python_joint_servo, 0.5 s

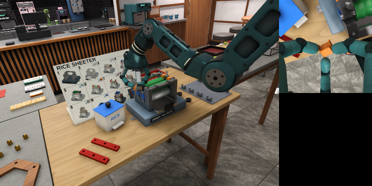R joints 15 23 97 17 -82 161, 548 -89 990, 2 4 -100, -99 -14 -2, 26, tips 0 -22 136, 18 11 136, -18 10 137. Torso joints 782. Base. Camera 224 445 1311, 44 -75 -48, -88 -47 -7
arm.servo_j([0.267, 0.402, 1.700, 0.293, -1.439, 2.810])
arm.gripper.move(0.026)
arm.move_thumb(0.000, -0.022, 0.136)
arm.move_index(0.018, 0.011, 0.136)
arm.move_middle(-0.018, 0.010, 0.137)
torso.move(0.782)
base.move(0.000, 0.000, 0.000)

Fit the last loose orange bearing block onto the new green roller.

arm.servo_j([0.385, 0.448, 1.603, 0.293, -1.393, 2.797])
arm.gripper.move(0.011)
arm.move_thumb(0.000, -0.016, 0.132)
arm.move_index(0.009, 0.005, 0.130)
arm.move_middle(-0.007, 0.004, 0.129)
